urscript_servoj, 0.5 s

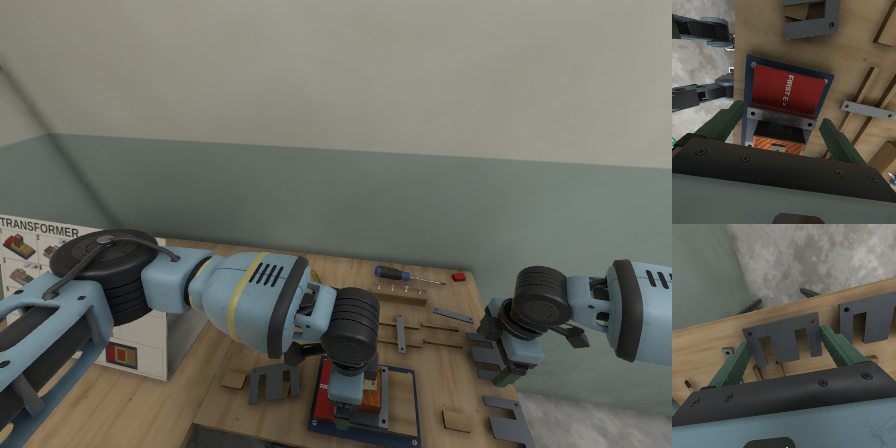R joints 115 63 -118 115 79 -67 -27, 413 -332 30, 0 -1 -100, -99 16 0, 95. L joints 105 10 -101 110 78 -81 3, 348 -21 61, 0 0 -100, 99 -16 0, 106. Torso joints 440. Head 0 38. Camera 182 -1 564, 79 0 -62, 0 -100 0
servoj([2.0031, 1.1076, -2.0561, 2.0142, 1.3766, -1.1656, -0.4692]) # right
rq_move(34) # right
servoj([1.8302, 0.1748, -1.7677, 1.9285, 1.3629, -1.4177, 0.0477]) # left
rq_move(9) # left
set_torso([0.440])
set_head([-0.0001, 0.6648])

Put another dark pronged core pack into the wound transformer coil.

servoj([2.0585, 0.9756, -2.0412, 2.1947, 1.3737, -1.2307, -0.1717]) # right
rq_move(58) # right
servoj([1.8794, 0.3747, -1.7713, 1.9499, 1.4032, -1.3898, -0.1365]) # left
